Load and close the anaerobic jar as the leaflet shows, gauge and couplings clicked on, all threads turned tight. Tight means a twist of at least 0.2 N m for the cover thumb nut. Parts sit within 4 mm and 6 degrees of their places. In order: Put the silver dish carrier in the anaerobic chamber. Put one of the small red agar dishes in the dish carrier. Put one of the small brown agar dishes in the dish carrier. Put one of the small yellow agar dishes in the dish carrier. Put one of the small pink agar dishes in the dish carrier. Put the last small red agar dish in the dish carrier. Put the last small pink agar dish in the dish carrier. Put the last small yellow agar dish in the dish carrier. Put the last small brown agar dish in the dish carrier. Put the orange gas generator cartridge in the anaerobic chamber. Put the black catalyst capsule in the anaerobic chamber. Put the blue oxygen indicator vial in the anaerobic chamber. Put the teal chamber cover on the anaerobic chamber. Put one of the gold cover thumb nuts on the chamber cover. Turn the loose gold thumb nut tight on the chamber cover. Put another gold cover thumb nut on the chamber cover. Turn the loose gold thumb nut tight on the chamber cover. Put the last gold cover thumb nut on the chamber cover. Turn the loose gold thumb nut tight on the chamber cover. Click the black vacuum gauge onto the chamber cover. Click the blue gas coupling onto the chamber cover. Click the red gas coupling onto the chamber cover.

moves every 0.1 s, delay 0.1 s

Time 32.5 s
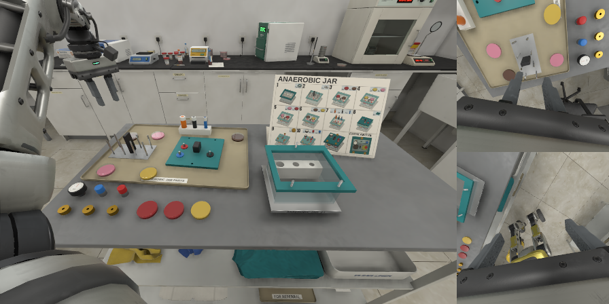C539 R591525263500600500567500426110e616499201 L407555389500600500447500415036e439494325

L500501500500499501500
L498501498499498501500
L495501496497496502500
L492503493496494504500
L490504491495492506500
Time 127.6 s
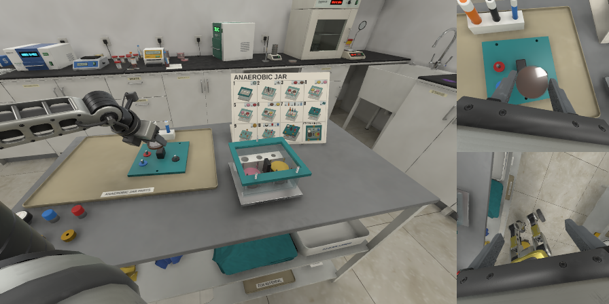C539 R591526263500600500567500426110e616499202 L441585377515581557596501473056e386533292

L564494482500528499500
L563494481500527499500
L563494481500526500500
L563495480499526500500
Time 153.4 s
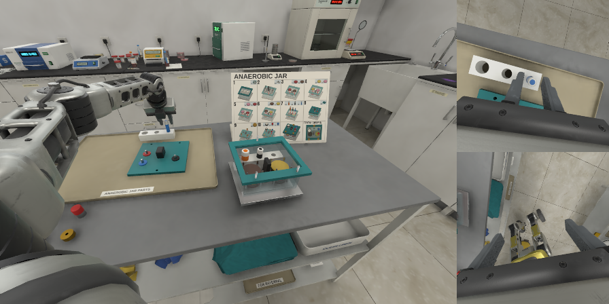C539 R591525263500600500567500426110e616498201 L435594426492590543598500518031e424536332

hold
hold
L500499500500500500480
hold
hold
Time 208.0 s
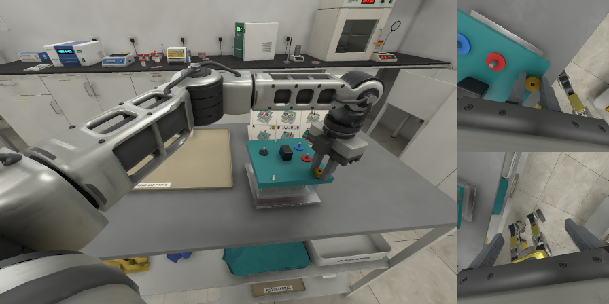C539 R592526263500600500567500426110e616499202 L561582334500600500526500404025e489528329

L497500502501554501500
L498500502501554500500
L498500502501553500500
L498500502501553500500
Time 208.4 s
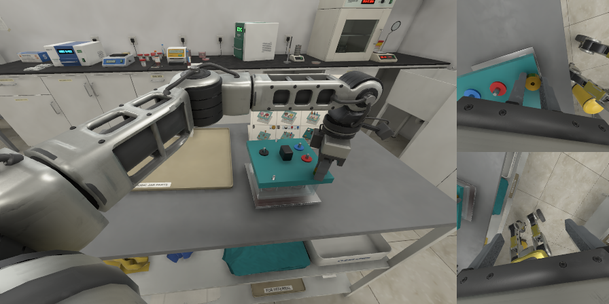C539 R592526263500600500567500426110e616499202 L561582334501600500457500410024e489529330

L499500502501554500500
L499500502501554500500
L499500502501554500500
L499500502501550500500
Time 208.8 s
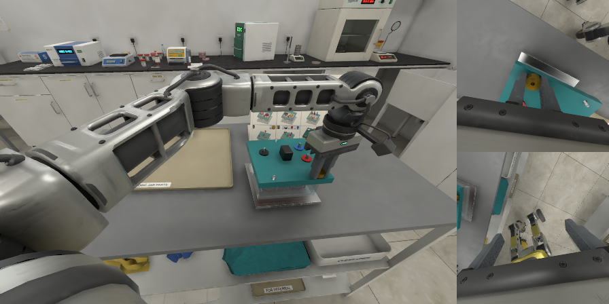C539 R592526263500600500567500426110e616499202 L561582334500600499405500468024e489529329

L499499502501532500500
hold
hold
hold
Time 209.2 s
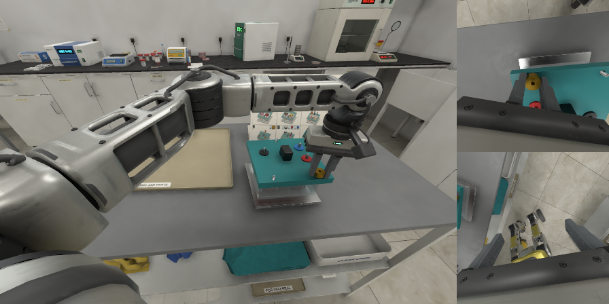C539 R592526263500600500567500426110e616499202 L561582334500600499403500524024e489529329

L499499502501502500518
hold
hold
L500500500500500500500
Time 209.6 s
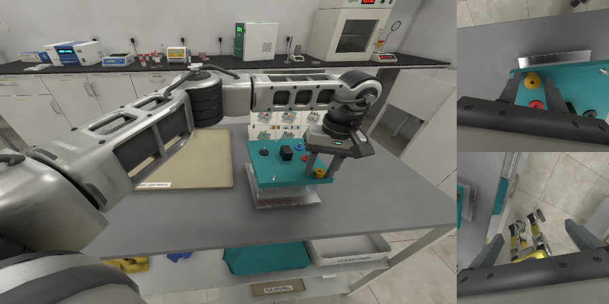C539 R592526263500600500567500426110e616499202 L561582334500600500403500526042e489529329

hold
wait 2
L500489500
L498480499
L487480498500497500500
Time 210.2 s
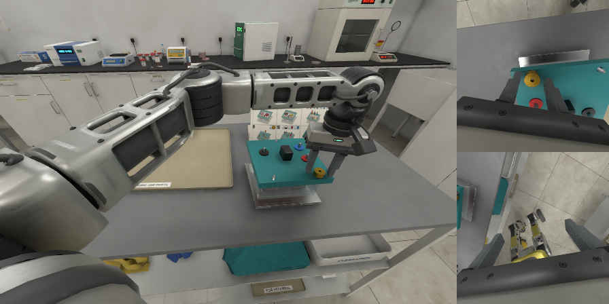C539 R592526263500600500567500426110e616499202 L561579334500600500403500526042e489528329

L474488497500493500500
L457494496500489500500
L445499494500485500500
L438503494499482500500
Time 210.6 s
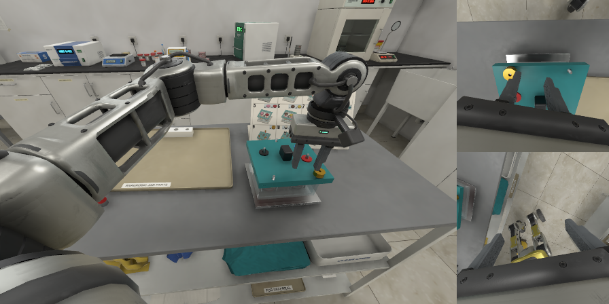C539 R592526263500600500567500426110e616499202 L550575333500600500401500516042e478525334

L437505494499480500500e439499507
L437506495499479501500e439499501
L436507496499478501500e438504496
L436508499500477500500
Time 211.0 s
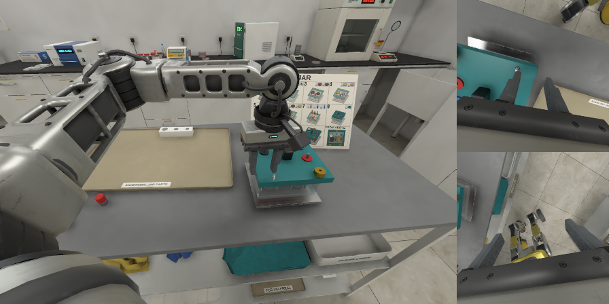C539 R592525263500600500567500426110e616499202 L520576331501600500401501483042e451525338

L437509502500477500500
L438510506499476501500
L438510511499475501500
L438510512500475501500
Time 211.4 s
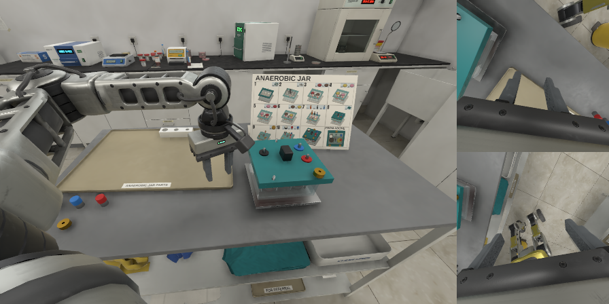C539 R592526263500600500567500426110e616499202 L492581333501600500413501450042e423529331

L438509511500475501500
L438509508500475500500
L438509504500475500500
L437509498500476501500
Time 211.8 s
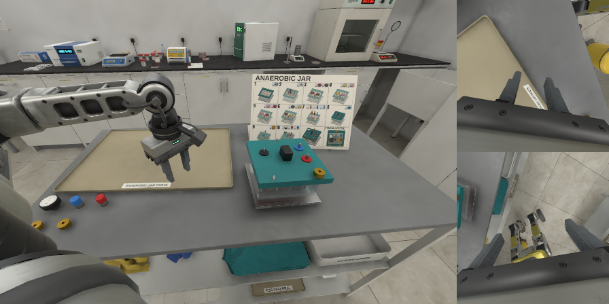C539 R592526263500600500567500426110e616499202 L465585337501600500438501421042e400532314

L438509493500476501500e467504444
Re500502501 L439509487500476501500e472506440
L441509481499477500500e478506436
L443510477500478500500
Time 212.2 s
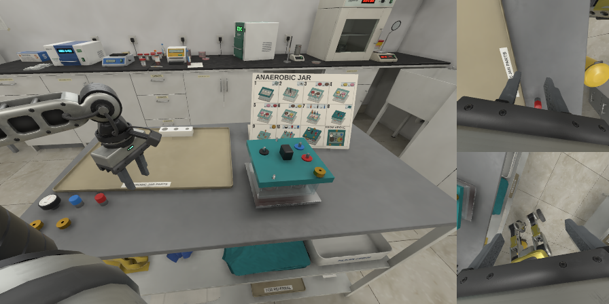C539 R591525263500600500567500426110e616499202 L438588333501600500470500404042e384534290

L444512474500478501500
L444514473499479501500
L444515475500480501500e503501445
L444517480500482500500e505504453
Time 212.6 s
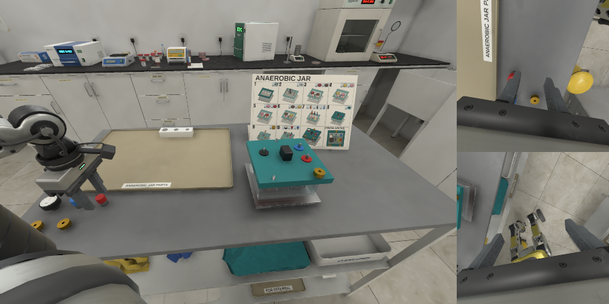C539 R592526263500600500567500426110e616499202 L414594322500600500502500400042e380534262

L446518485500484500500e506504468
L458518490500488501500
L473515495500492501500
L486509498
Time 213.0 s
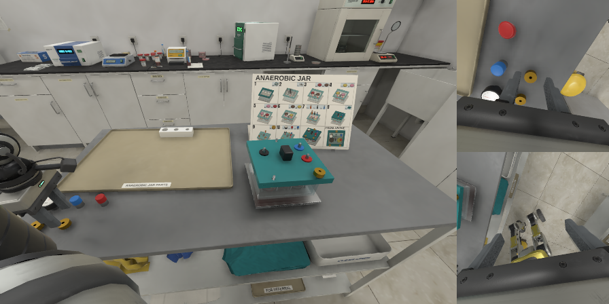C539 R592526263500600500567500426110e616499202 L395601317501600500523500403042e382535246

hold
L500500500500499500500
hold
L500500501500500500500
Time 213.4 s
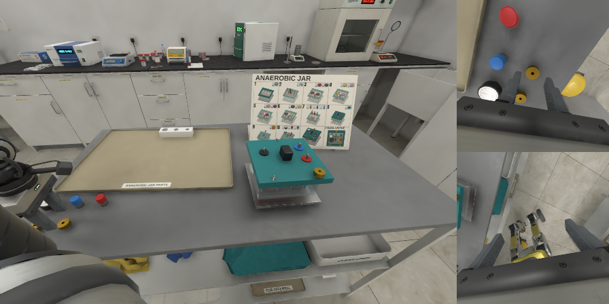C539 R592526263500600500567500426110e616499202 L391603316500600500526500404042e382535246

L500502501
L501510501
L501518501
L501519501
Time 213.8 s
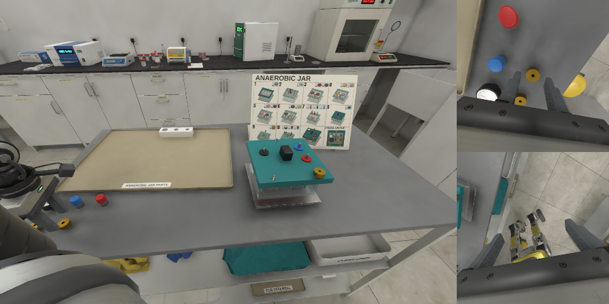C539 R592526263500600500567500426110e616499202 L391606317500600500526500403042e382536246

L501515500e500507503
L500508500
hold
hold
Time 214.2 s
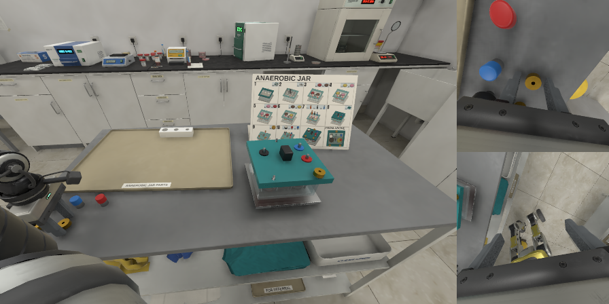C539 R592526263500600500567500426110e616499202 L391612317500600500526500403042e382538248

hold
L501500500500500500480
hold
L500500500
hold
